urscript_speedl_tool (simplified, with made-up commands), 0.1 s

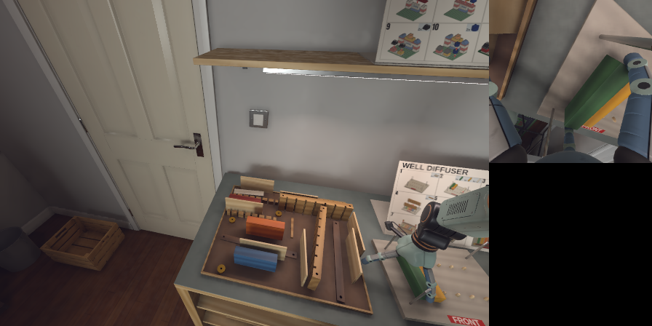R 506 660 302, 3 100 -1, 99 -3 -15, 142, tips 0 -112 126, 81 42 142, -81 42 142. Base. Camera 1574, 0 60 80, 100 0 0

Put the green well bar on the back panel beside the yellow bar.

speedl(in_tool([0.000, 0.000, 0.000, 0.00, 0.00, 0.00]), a=5)
rq_move(0)
set_thumb([0.000, 0.000, 0.000])
set_index([0.000, 0.000, 0.000])
set_middle([0.000, 0.000, 0.000])
set_base([0.000, 0.000, 0.00])
